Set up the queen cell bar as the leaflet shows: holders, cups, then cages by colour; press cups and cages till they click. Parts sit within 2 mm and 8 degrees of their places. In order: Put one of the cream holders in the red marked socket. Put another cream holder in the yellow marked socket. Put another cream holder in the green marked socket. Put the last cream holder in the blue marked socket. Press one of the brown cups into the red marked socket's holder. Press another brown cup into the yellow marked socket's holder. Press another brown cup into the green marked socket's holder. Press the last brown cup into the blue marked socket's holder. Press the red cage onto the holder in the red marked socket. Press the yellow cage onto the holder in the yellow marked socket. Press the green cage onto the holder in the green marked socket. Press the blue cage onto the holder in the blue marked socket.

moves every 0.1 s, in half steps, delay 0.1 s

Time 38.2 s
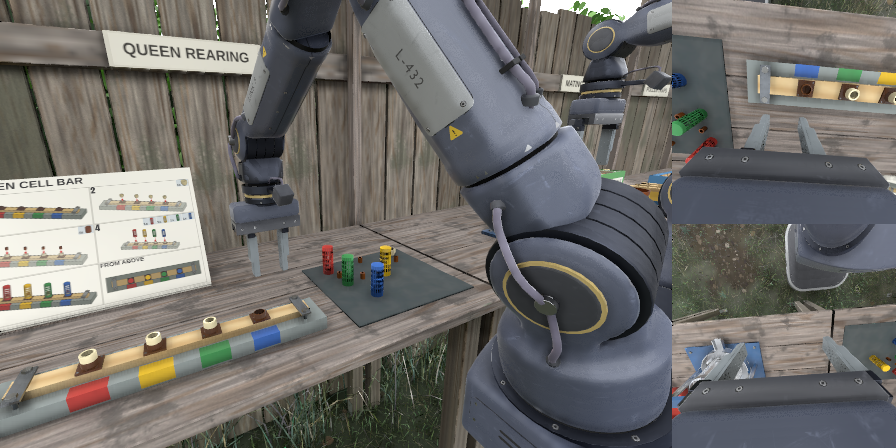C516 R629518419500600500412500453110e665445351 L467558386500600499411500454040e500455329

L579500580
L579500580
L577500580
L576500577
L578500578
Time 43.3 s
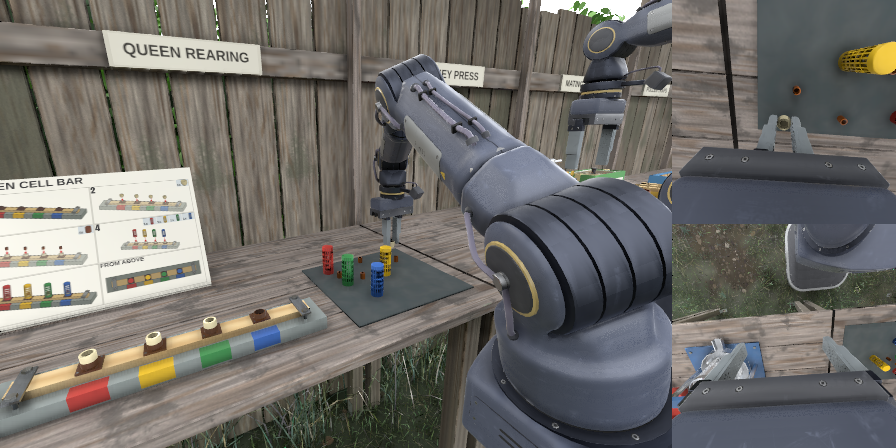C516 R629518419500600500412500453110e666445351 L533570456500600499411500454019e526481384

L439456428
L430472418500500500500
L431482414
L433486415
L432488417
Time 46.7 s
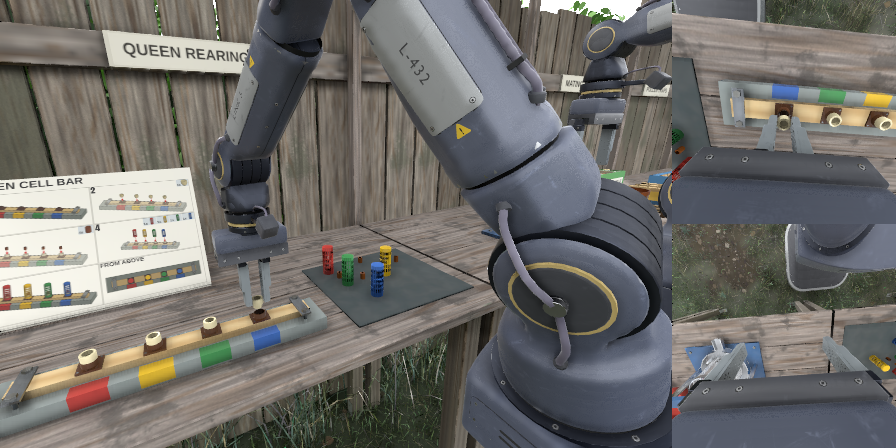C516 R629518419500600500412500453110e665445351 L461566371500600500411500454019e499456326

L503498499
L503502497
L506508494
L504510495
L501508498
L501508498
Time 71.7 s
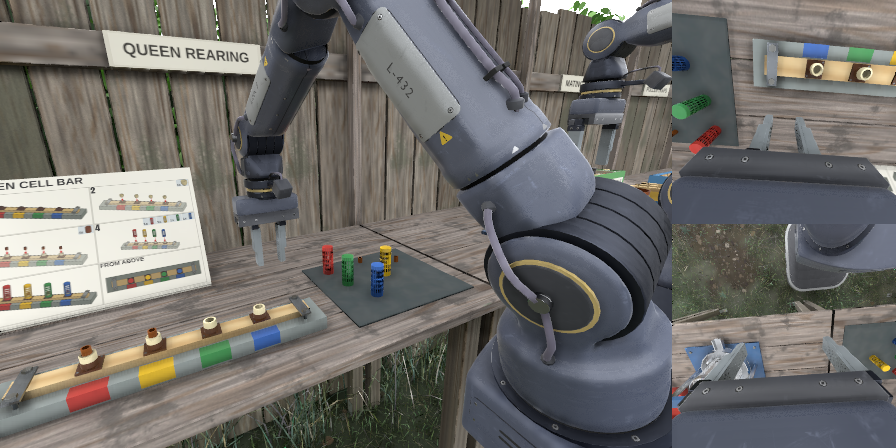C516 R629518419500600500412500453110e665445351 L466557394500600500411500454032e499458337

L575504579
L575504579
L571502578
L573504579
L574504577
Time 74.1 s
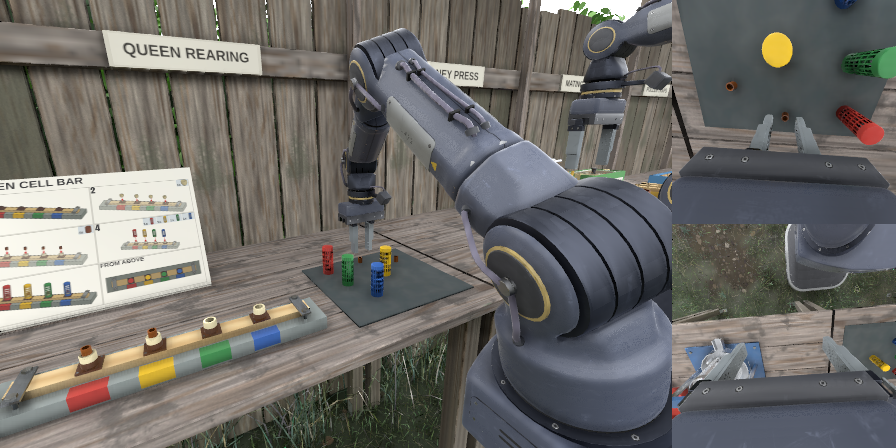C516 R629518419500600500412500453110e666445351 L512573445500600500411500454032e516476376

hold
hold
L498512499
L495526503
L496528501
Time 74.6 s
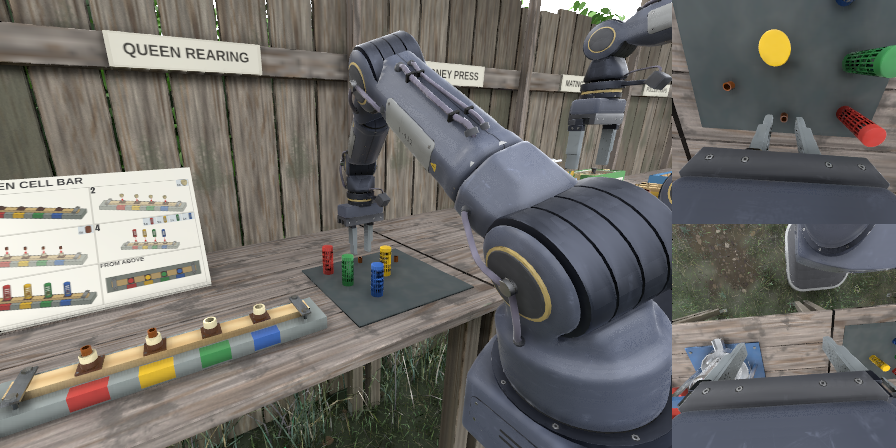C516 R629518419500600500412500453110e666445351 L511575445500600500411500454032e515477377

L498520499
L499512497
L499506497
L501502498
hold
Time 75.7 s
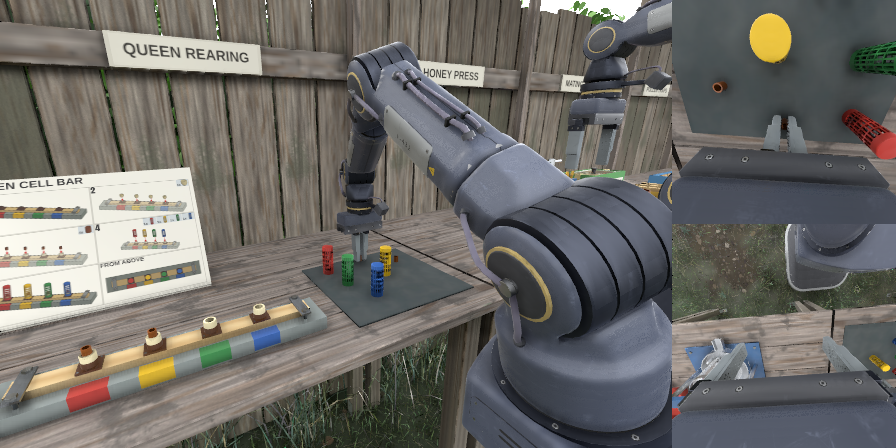C516 R629518419500600500412500453110e666445351 L511579445500600500411500454010e515480378

hold
hold
L501488498
L501470498
L494446492
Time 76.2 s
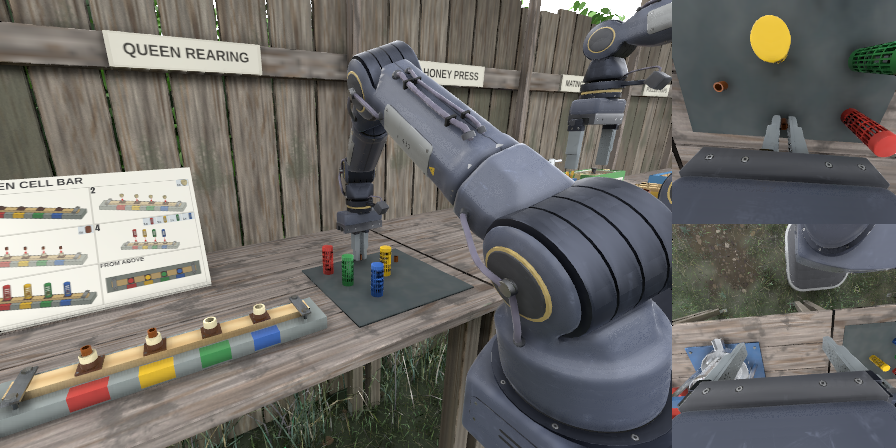C516 R629518419500600500412500453110e666445351 L511577445500600500411500454011e515479378

L484424478
L469420458
L452438436
L438462421
L433478415e464466431
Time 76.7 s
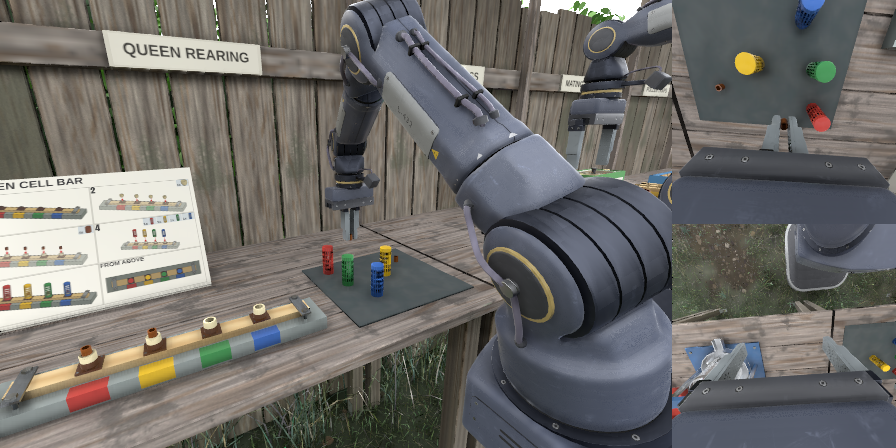C516 R629518419500600500412500453110e666445351 L502560435500600500411500454011e512468367

L431486410
L432490412
L432490412
L432490412
L432490412
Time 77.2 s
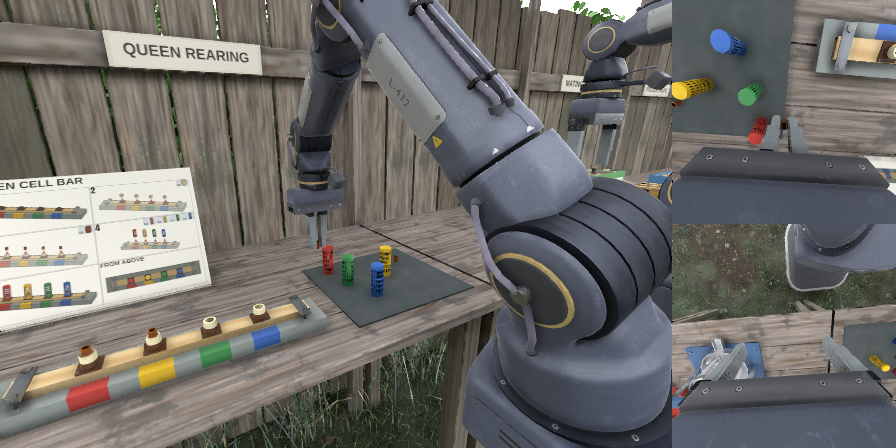C516 R629518419500600500412500453110e666445351 L483557411500600500411500454011e504460348

L431490410
L434488413
L434488413
L432490412
L431490410
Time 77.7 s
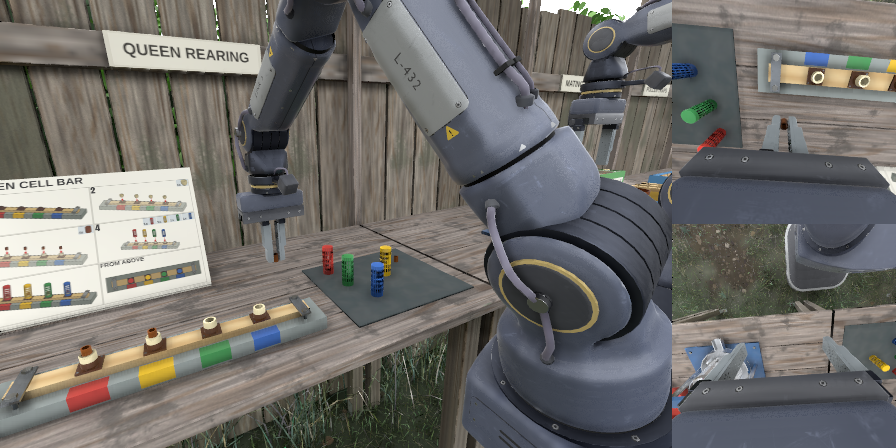C516 R629518419500600500412500453110e666445351 L464554388500600500411500454011e501456333

L432492412
L433498415
L439514421
L452530436
L471538461
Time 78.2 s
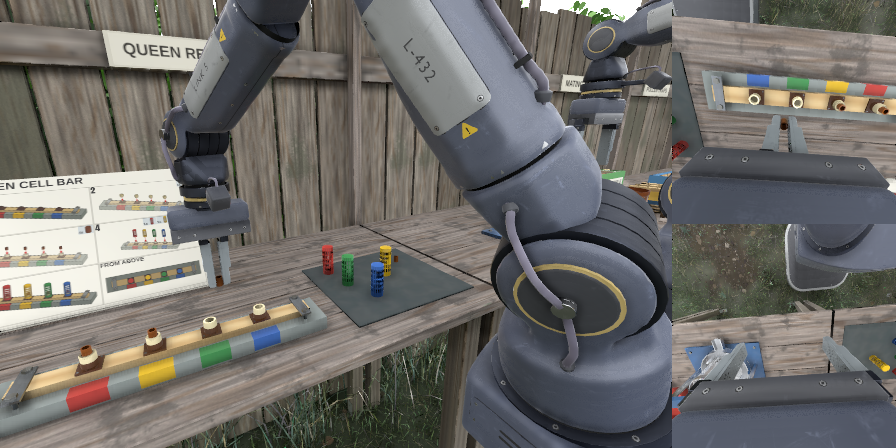C516 R628518419500600500412500453110e665445351 L446556365501600500411501454011e498456323

L485536480
L498526493
L503516497
L503508499
L501504498
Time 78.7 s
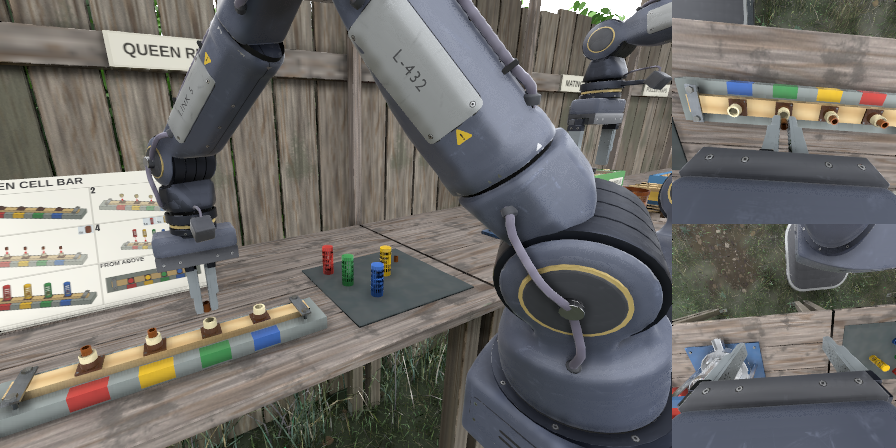C516 R628518419500600500412500453110e665445351 L443563362500600500411500454011e494459324

L501502498
hold
hold
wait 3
L504498501
hold
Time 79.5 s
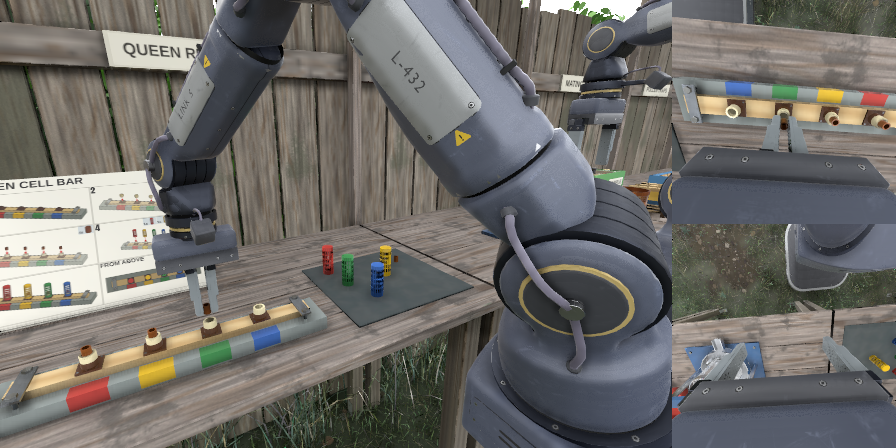C516 R628518419500600500412500453110e665445351 L443564362500600500411500454011e494459324

L503498499
hold
hold
L503502497497500501500
L504506495496500501500
L504506495496500499500
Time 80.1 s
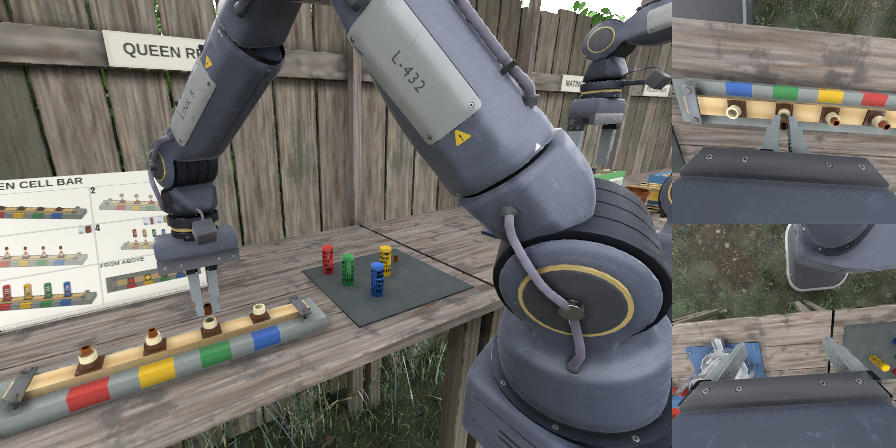C516 R628518419500600500412500453110e665445351 L444565361500600499411499454011e494459324

L503504497
L501502498498500499500
L501504498
L503506499
L503508499
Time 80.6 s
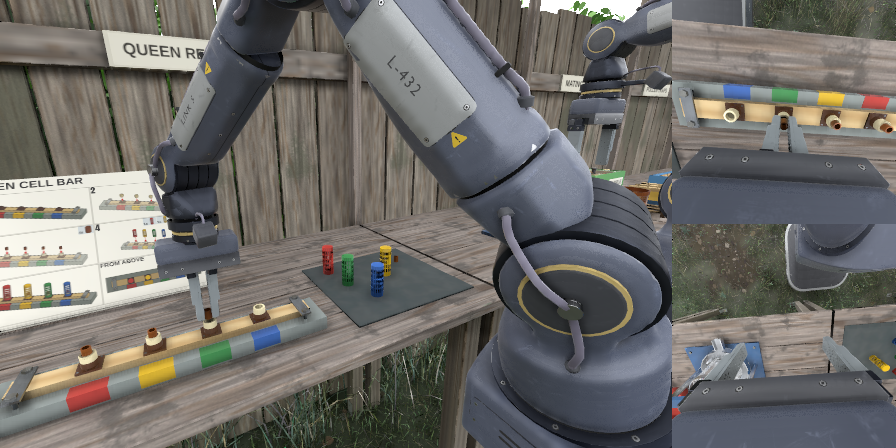C516 R628518419500600500412500453110e665445351 L444566361501600496411499454011e493460325

L503508499
L503508499
L503508499
L501510498
L501514498
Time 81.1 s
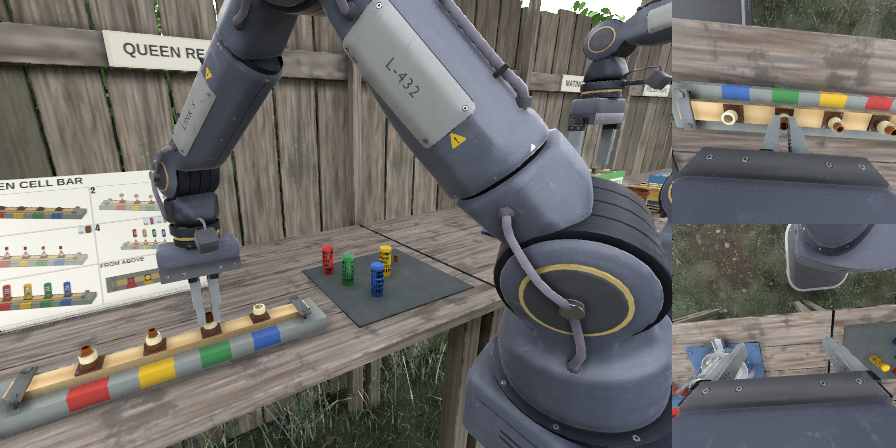C516 R629518419500600500412500453110e665445351 L444568361501600497411499454011e492461326

L501518498
L501520498
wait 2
L503508499
L503500499500500500510
L503498499
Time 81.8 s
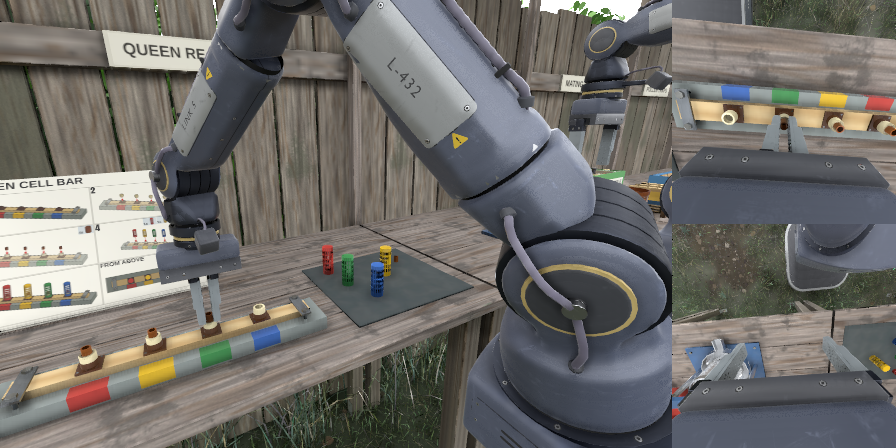C516 R629518419500600500412500453110e665445351 L444568361501600497411499454011e492461326

hold
hold
hold
hold
hold
hold
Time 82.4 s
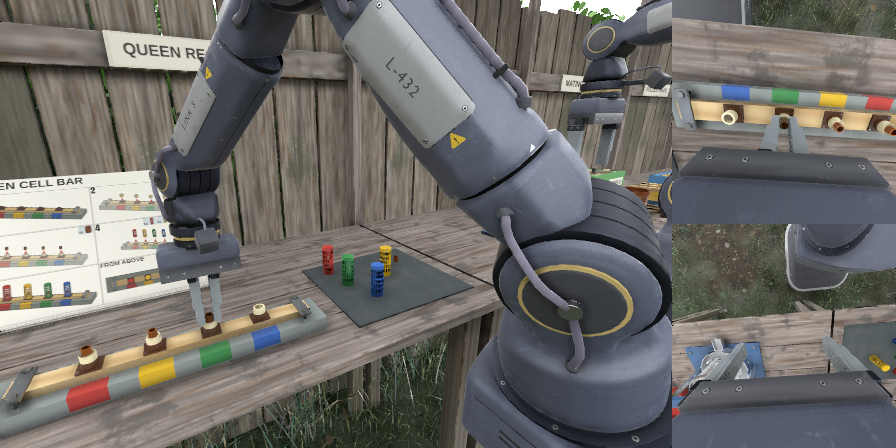C516 R628518419500600500412500453110e665445351 L444568361501600497411499454020e493460326

L501496498
L500486500502500501500
L500478500504498501500
L502478501504498501500
L503486499504500501500
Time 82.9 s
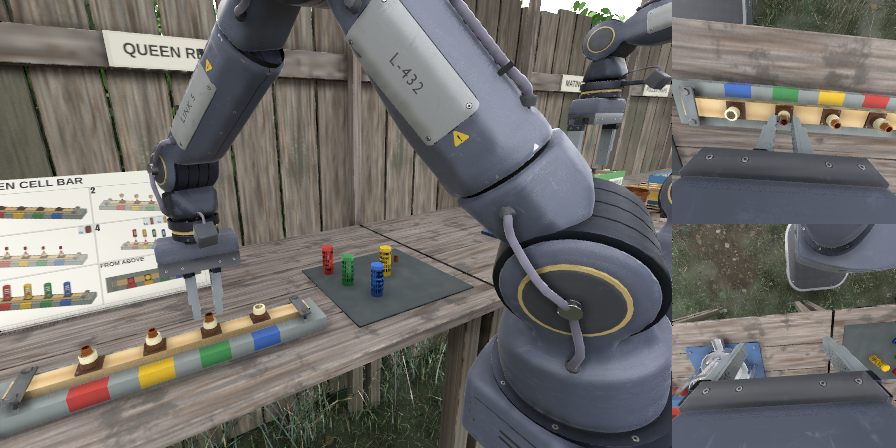C516 R628518419500600500412500453110e665445351 L444565361500600499411500454021e494459325

L501492498
hold
hold
L503498499500500500479
hold
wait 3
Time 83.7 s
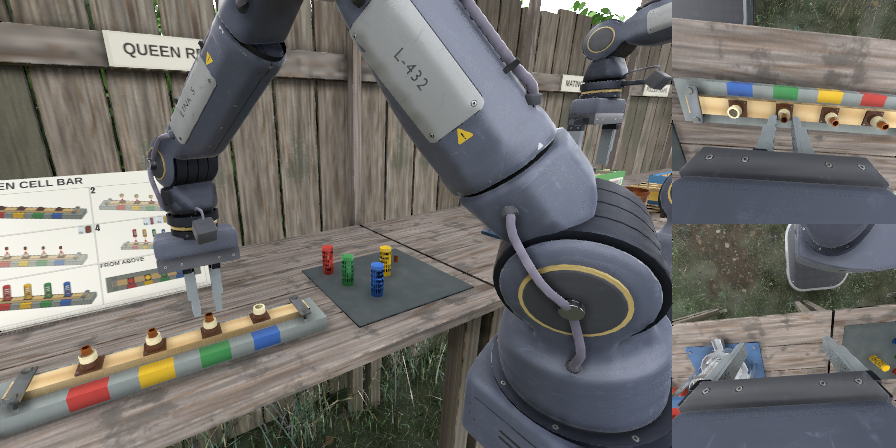C516 R628518419500600500412500453110e665445351 L444564361500600500411500454021e494458323

hold
L501500498
L501504498
L502508501
L503510499
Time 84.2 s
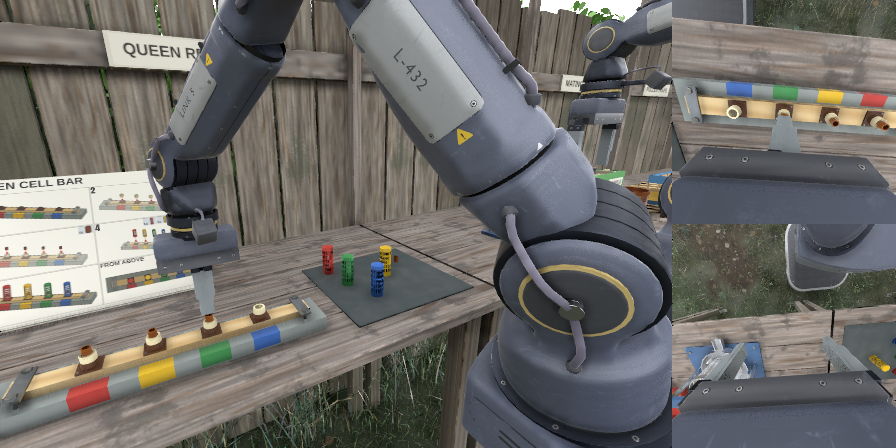C516 R628518419500600500412500453110e665445351 L444564361500600500411500454000e494459324

L501512498
L501512498
L501516498
L501520498
L501524498
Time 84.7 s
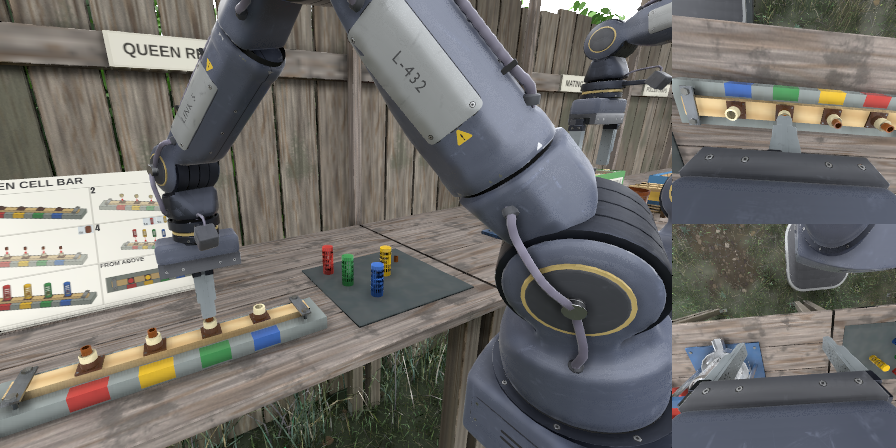C516 R629518419500600500412500453110e665445351 L444566361500600500411500454000e493459324

L501526498
hold
hold
L501510498
L501494498499500497532
L503476499
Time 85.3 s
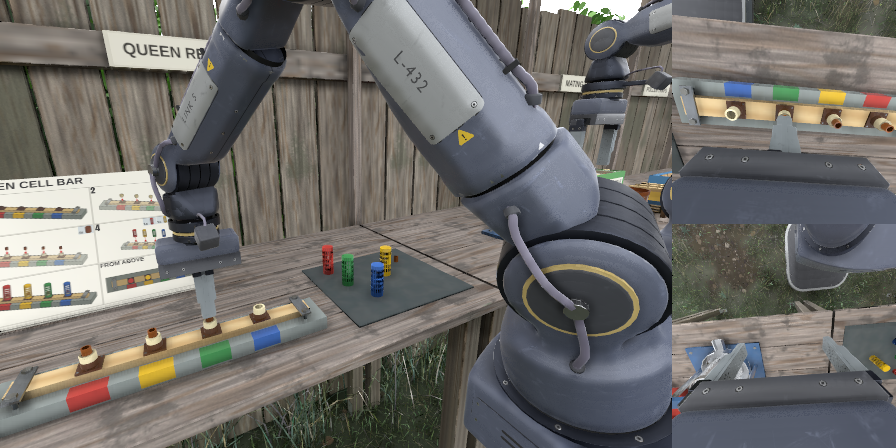C516 R629518419500600500412500453110e665445351 L444566361500600500411500454000e493459324

L507458504
L527450521
L546450540
L562466554
L574484564
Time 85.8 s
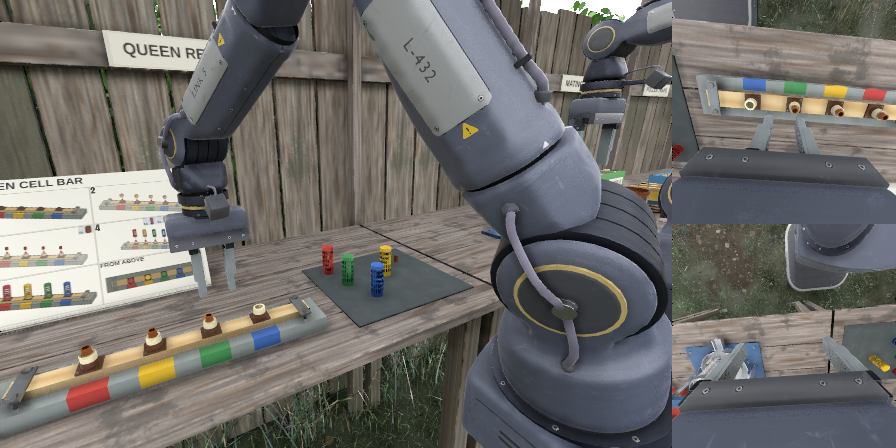C516 R628518419500600500412500453110e665445351 L449556366500600500411500454032e499455323

L579498572
L578504570
L580504570
L578504570
L578504570
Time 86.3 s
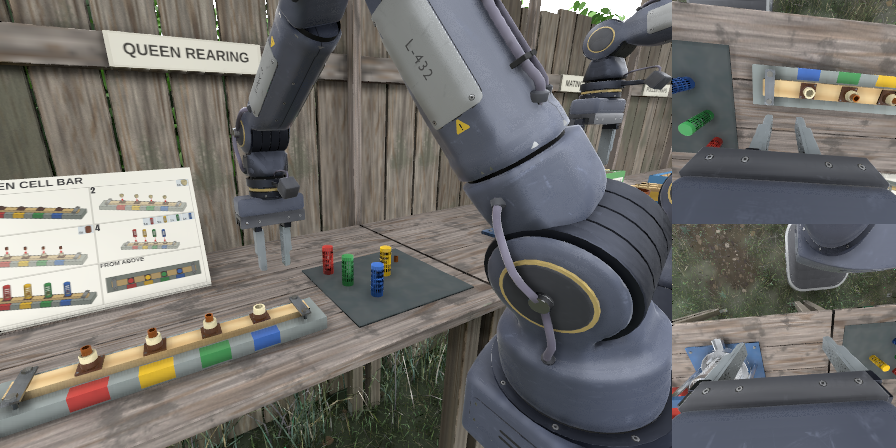C516 R629518419500600500412500453110e665445351 L469555385500600499411500454032e503453329

L580506570
L576504569
L576504569
L577504567
L580504570e515514551
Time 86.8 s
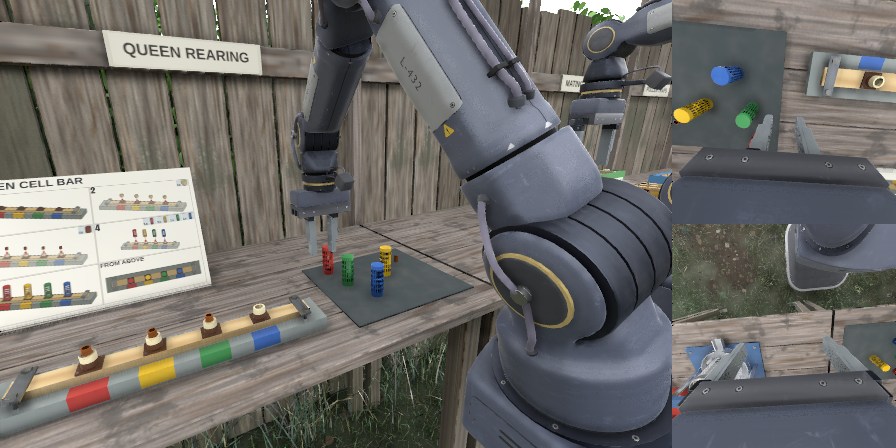C516 R629518419500600500412500453110e666445351 L490556404500600499411500454032e507455341

L578504570
L576506569
L577506567
L577504567
L578504570
